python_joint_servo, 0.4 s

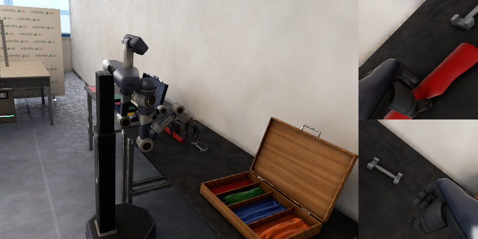R joints -26 7 28 128 -1 -97 -4, 410 -199 1022, 1 0 -100, 100 0 1, 24, tips 15 27 124, 21 66 125, 4 66 125, -13 67 122, -28 69 109. L joints 25 2 -27 97 5 -62 -4, 476 171 866, 0 -3 -100, -99 10 -1, 24, tips 22 -19 125, 20 -59 127, 4 -57 127, -13 -55 121, -27 -49 109. Torso joints 686. Base. Camera -459 -1749 1799, 42 84 -35, 90 -42 8
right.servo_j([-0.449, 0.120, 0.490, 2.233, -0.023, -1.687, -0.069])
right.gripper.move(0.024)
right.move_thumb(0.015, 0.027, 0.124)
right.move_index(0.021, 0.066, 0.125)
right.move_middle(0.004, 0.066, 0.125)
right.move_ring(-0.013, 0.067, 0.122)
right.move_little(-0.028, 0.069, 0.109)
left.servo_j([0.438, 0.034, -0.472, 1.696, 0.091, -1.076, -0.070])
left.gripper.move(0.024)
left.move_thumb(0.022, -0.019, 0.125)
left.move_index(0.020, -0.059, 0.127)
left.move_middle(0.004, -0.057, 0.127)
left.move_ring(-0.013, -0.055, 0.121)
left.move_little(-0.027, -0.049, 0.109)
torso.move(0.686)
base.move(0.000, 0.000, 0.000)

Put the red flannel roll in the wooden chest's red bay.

right.servo_j([-0.449, 0.116, 0.490, 2.238, -0.022, -1.687, -0.068])
right.move_little(-0.028, 0.068, 0.109)
left.servo_j([0.434, 0.047, -0.472, 1.725, 0.092, -1.121, -0.060])
left.gripper.move(0.009)
left.move_thumb(0.019, -0.062, 0.110)
left.move_index(0.020, -0.034, 0.117)
left.move_middle(0.005, -0.043, 0.120)
left.move_ring(-0.012, -0.051, 0.120)
